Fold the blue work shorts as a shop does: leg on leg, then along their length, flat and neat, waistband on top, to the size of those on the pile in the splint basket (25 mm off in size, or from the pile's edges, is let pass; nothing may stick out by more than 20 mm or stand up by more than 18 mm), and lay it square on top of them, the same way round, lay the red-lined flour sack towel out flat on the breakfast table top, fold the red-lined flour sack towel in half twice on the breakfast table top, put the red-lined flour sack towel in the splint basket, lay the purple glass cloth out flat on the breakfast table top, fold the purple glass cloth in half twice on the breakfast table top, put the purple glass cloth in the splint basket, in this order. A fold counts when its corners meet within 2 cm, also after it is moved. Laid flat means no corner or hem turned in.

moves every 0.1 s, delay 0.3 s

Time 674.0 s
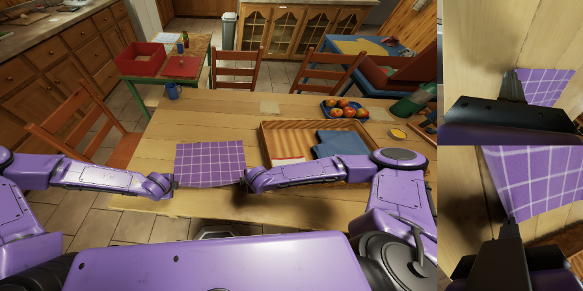C555 R531664315498594533494466594002e611583294 L446664309498594534493466594002e381561280

hold
R500500500
R500500500501500500522 L500500501500500500522
R500499501 L500499501
R500499500
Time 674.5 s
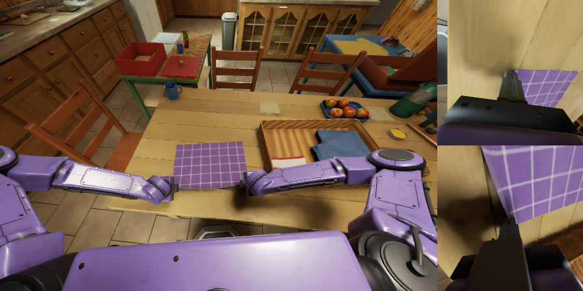C555 R531666313498594534494466594002e611584293 L446666307498594534493466594002e381563281

hold
hold
R500500500499500500500 L500500499
R500500499498500500500 L500500499499500500500
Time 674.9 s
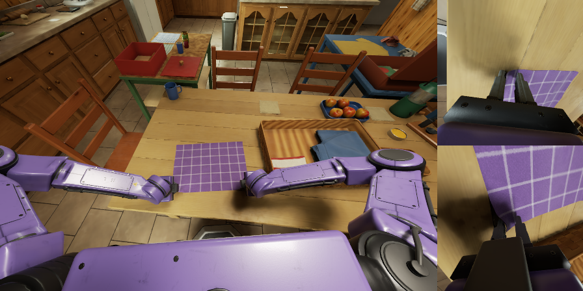C555 R531666313498594534494466594024e611584293 L446666307498594534493466594024e381563281

R500500498494500499500 L500500497494500500500
R500501495489500499500 L500501495489500499500
R501501493485500499500 L500501493485500499500
R501502491483500499500 L501502491483500499500
R501502490483500499500 L501501491483500499500
